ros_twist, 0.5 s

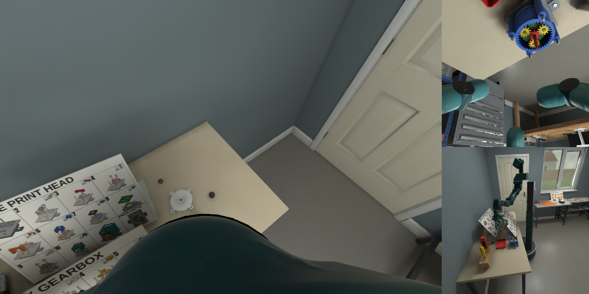R 50 644 248, -52 8 -85, -61 -73 31, 51, tips 0 -39 145, 27 16 137, -27 16 136. Base. Camera 99 -16 785, 55 -13 -82, -23 -97 0

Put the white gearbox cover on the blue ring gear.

twist: {linear: {x: 0.080, y: 0.004, z: 0.072}, angular: {x: -0.12, y: 0.46, z: -0.51}}
gripper: {position: 0.045}
thumb: {thumb_x: 0.000, thumb_y: 0.011, thumb_z: -0.010}
index: {index_x: -0.002, index_y: -0.003, index_z: 0.000}
middle: {middle_x: 0.001, middle_y: 0.000, middle_z: 0.000}
cmd_vel: {linear: {x: 0.000, y: 0.000}, angular: {z: 0.000}}
